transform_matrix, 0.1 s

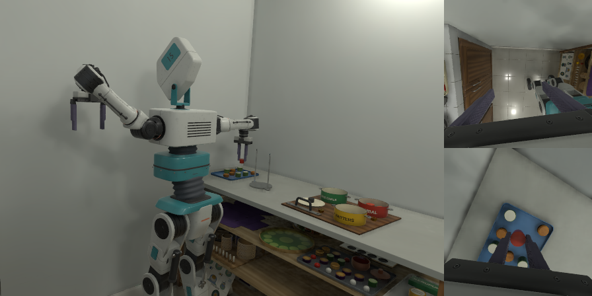R 194 -766 106, 0 -1 -100, -98 -17 0, 38. L 331 340 362, 0 0 -100, 0 -100 0, 128. Base. Camera -1093 1143 527, 60 -78 -15, -78 -62 6
right matrix: 0.173 -0.985 0.000 0.194 -0.985 -0.173 -0.007 -0.766 0.007 0.001 -1.000 0.106; gripper: 0.038
left matrix: 1.000 0.000 0.000 0.331 0.000 -1.000 0.000 0.340 0.000 0.000 -1.000 0.362; gripper: 0.128
base: 0.000 0.000 0.000

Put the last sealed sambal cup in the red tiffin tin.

right matrix: 0.016 -1.000 -0.001 0.202 -1.000 -0.016 -0.007 -0.761 0.007 0.001 -1.000 0.111; gripper: 0.036
